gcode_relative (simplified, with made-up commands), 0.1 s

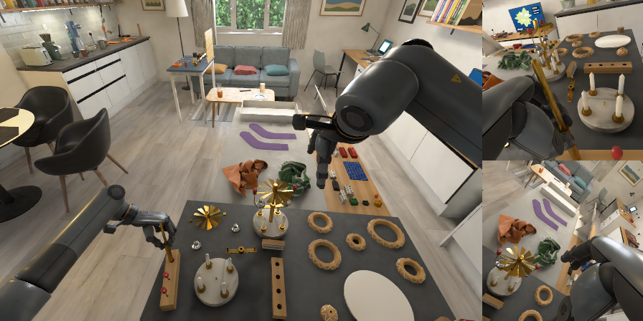R 538 -91 485, 0 0 -100, 100 0 0, 96, tips 17 -13 122, 29 106 123, 6 107 125, -18 107 121. L 473 324 146, -28 -31 -91, -64 76 -7, 7, tips 17 -34 123, 25 -58 125, 6 -57 125, -13 -40 58. Base. Camera 135 15 792, 78 14 -62, 17 -98 0

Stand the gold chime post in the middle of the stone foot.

T2 G91 G1 X0.1 Y0.0 Z0.7 A0.0 B0.0 C0.0 S0.0
T2 M100 (thumb) 0.0 -1.5 -1.5
T2 M100 (index) 0.0 1.0 -1.0
T2 M100 (middle) 0.0 1.0 -1.0
